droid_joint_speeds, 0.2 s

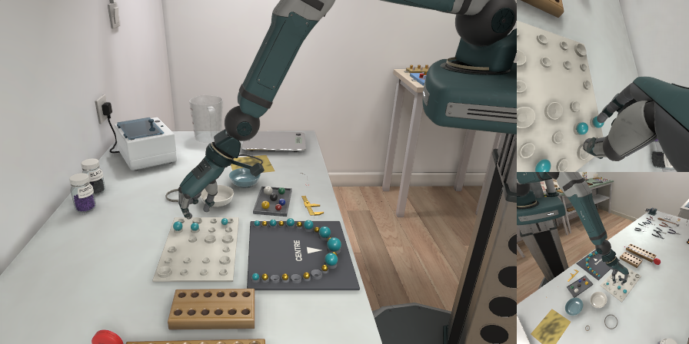R joints -31 67 86 -9 -30, 606 318 63, 20 -23 -95, 58 81 -7, 17, tips 15 24 125, 15 69 126, 7 44 74. Torso joints 769. Camera 172 1036 570, 33 -83 -44, -93 -36 -1

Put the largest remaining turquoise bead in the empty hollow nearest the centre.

[0.03, 0.25, -0.63, 0.38, -0.01, 0.83, 0.000, 0.000, 0.000, 0.000, 0.000, 0.000, 0.000, 0.000, 0.000, 0.000]
